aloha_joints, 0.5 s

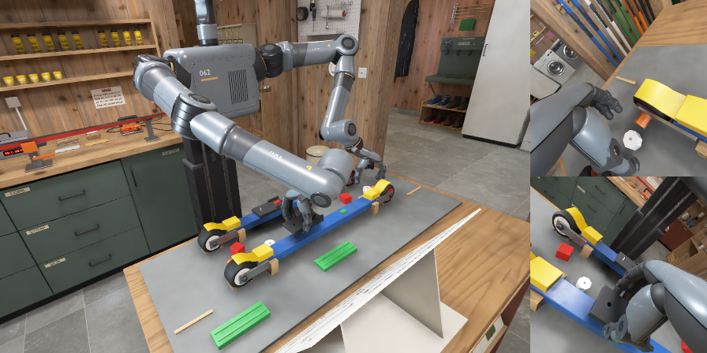R joints 76 19 -94 39 -60 98 32, 519 -35 107, 0 -1 -100, -100 2 0, 46, tips 16 15 124, 26 77 125, 6 77 125, -14 43 56. L joints 68 83 -116 124 32 -72 146, 454 376 70, 0 0 -100, -43 -90 0, 72, tips 17 -3 124, 28 -91 125, 6 -91 125, -13 -40 66. Torso joints 791. Base. Camera 1001 -462 576, -74 50 -45, 59 81 -6
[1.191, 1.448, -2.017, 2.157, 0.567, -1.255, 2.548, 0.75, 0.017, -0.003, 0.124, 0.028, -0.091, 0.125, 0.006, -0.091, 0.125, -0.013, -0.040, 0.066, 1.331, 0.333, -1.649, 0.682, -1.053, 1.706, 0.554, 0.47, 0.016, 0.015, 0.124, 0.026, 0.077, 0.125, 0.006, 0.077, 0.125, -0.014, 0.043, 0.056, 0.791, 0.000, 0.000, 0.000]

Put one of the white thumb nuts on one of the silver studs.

[1.165, 1.427, -2.019, 2.129, 0.546, -1.241, 2.576, 0.64, 0.017, -0.010, 0.124, 0.027, -0.083, 0.125, 0.006, -0.083, 0.125, -0.013, -0.040, 0.066, 1.320, 0.340, -1.644, 0.681, -1.052, 1.693, 0.534, 0.32, 0.020, 0.051, 0.114, 0.024, 0.058, 0.121, 0.006, 0.058, 0.119, -0.013, 0.043, 0.056, 0.791, 0.000, 0.000, 0.000]
